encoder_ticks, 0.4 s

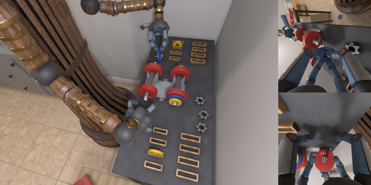R joints 0 -8 20 90 42 -97 -155, 439 -207 852, 1 67 -74, -71 53 47, 102, tips 0 -61 179, 61 0 179, 0 61 179, -61 0 179. L joints -6 -12 29 99 54 -97 -64, 445 224 920, 16 -74 -66, -66 42 -62, 14, tips 0 18 176, 15 3 176, -3 -16 176, -16 -2 176. Torso joints 629. Base. Camera 583 -547 1621, -21 50 -84, 96 26 -9
2053,1956,2272,3073,2528,943,279,102,0,-61,179,61,0,179,0,61,179,-61,0,179,1979,1906,2380,3176,2665,947,1315,14,0,18,176,15,3,176,-3,-16,176,-16,-2,176,629,0,0,2048

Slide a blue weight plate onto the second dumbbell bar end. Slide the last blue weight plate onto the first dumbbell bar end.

2053,1957,2272,3073,2528,943,279,103,0,-61,178,62,0,179,0,61,179,-61,1,179,1866,1882,2377,3312,2505,937,1150,0,-1,0,166,-6,-10,162,8,5,162,5,15,162,629,0,0,2048
